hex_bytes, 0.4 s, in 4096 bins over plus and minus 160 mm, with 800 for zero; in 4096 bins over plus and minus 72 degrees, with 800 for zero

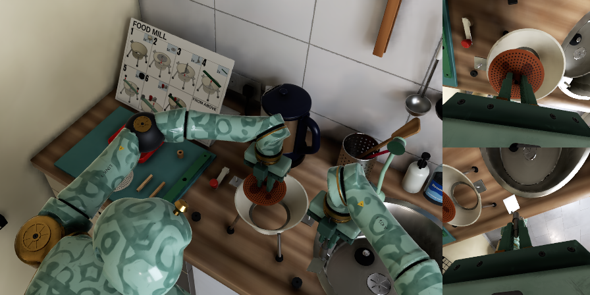R 227 933 527, -2 100 0, 74 2 -67, 11. L 105 1011 738, 0 100 1, 84 0 -55, 17. Base. Camera 1186, -1 76 65, 100 1 0

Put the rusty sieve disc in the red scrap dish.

800800800800800800FFF8632327BC800800800FFB800800800
